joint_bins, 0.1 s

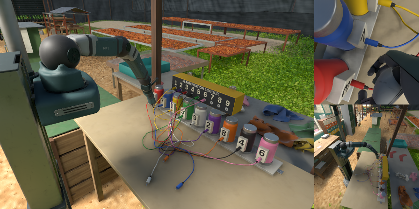R joints -37 89 51 19 142, 629 433 921, 37 73 -57, 0 -61 -79, 22, tips 16 21 106, 16 73 108, 6 43 72. Torso joints 925. Base. Camera 5 -672 1540, 46 76 -46, 85 -52 0

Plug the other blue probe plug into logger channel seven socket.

128 118 146 120 121 58 128 128 128 128 128 128 128 128 128 128 128 128 128
